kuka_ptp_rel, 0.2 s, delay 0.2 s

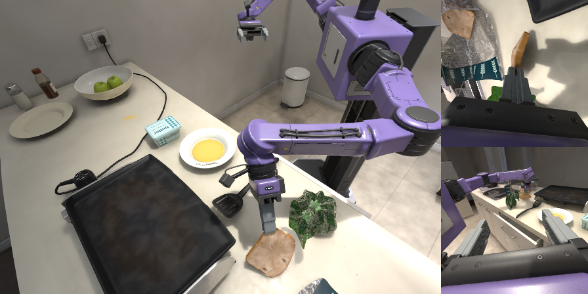R joints 144 45 27 113 61 -70 76, 437 -57 268, -14 99 -7, 99 14 6, 94. L joints 108 86 71 87 12 121 -30, 428 682 103, -13 61 -78, 17 -76 -62, 2. Torso joints 748. Camera 493 931 622, 9 -70 -71, -100 -6 -7

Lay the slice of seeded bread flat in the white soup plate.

R: PTP_REL {A1 0.02, A2 -0.06, A3 0.04, A4 0.04, A5 0.02, A6 0.10, A7 -0.04}
L: PTP_REL {A1 3.68, A2 -2.02, A3 -0.66, A4 0.46, A5 -6.33, A6 7.01, A7 -5.45}
L: GRIP(5.6)
